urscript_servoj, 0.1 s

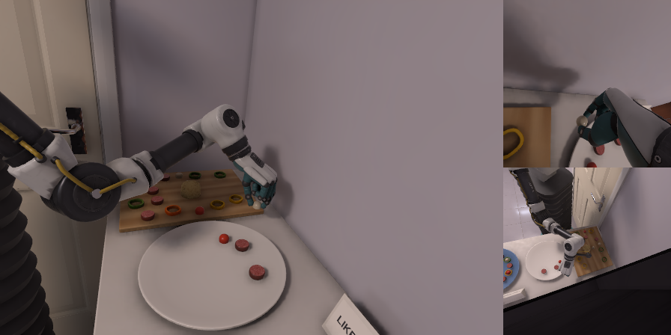R joints 24 16 80 -20 -90 65, 505 -439 77, 0 0 -100, 31 -95 0, 8, tips 15 30 124, 16 62 125, 7 44 67, -10 41 60, -21 40 54. Torso joints 438. Base. Camera -52 -700 432, 82 43 -39, 50 -86 11
servoj([0.4231, 0.2706, 1.3990, -0.3432, -1.5639, 1.1309])
rq_move(233)
set_thumb([0.015, 0.030, 0.124])
set_index([0.016, 0.062, 0.125])
set_middle([0.007, 0.044, 0.067])
set_ring([-0.010, 0.041, 0.060])
set_little([-0.021, 0.040, 0.054])
set_torso([0.438])
set_base([0.000, 0.000, 0.0000])

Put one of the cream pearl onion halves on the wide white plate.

servoj([0.2072, 0.4511, 1.6483, -0.1170, -1.5414, 1.0592])
rq_move(255)
set_thumb([0.015, 0.034, 0.123])
set_index([0.016, 0.058, 0.124])
set_middle([0.006, 0.044, 0.067])
set_ring([-0.010, 0.040, 0.060])
set_base([0.000, 0.000, -0.0001])
